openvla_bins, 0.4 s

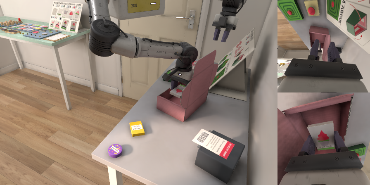R 189 -14 853, 0 84 54, -74 -37 57, 55. L 392 -260 913, -18 91 36, 74 37 -57, 29. Base. Camera 1352, 0 -84 -54

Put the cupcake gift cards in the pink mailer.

127 156 147 128 128 128 136 128 128 128 128 128 128 78 128 128 128
